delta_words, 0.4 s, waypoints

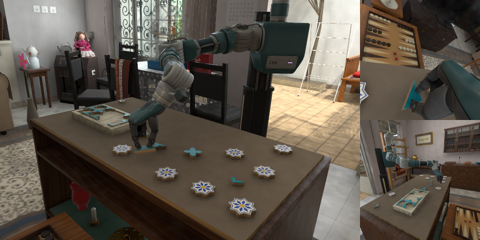R -99 346 742, 0 100 0, -96 0 -28, 5, tips 15 31 125, 16 59 126, 6 44 65, -9 41 57, -21 41 52. Base. Camera 1229, 1 33 94, 100 -3 0

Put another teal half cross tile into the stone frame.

R left 57 up 19 away 81 cw 19 close 5t501510498i501490496m500500499r500502498l500501499 B500500500
